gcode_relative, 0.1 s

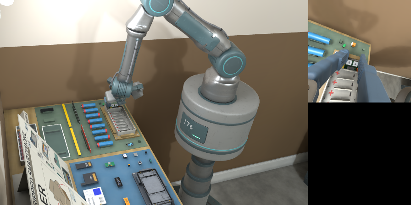R 299 -354 47, -40 -55 -73, -90 40 19, 30. Base. Camera 1198 658 958, -63 -55 -55, -71 69 13

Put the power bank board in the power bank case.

G91 G1 X0.4 Y0.3 Z0.4 A-0.5 B0.0 C0.0 S32.6
